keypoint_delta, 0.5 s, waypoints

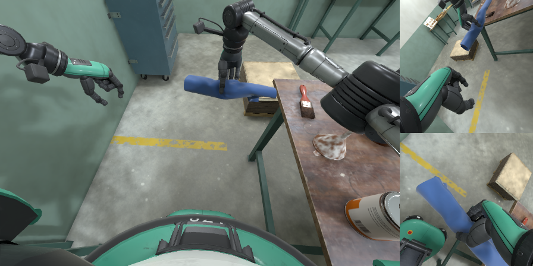R 80 373 437, -5 82 -57, 7 57 82, 25, tips 20 19 125, 20 62 127, 3 56 126, -12 54 122, -28 52 110. L -277 333 352, 0 100 -1, -76 0 -65, 20, tips 15 -22 124, 16 -72 125, 6 -43 74, -10 -41 66, -21 -39 60. Base. Head 4 52. Camera 526, 0 83 55, 100 1 0

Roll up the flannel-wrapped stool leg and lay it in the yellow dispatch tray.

R499499500502509512500492487t498535490i500478492m501489495r501496498l501499499 L500500500503500502496500496t500500500i500500500m500500500r500500500l501499498 B515500499
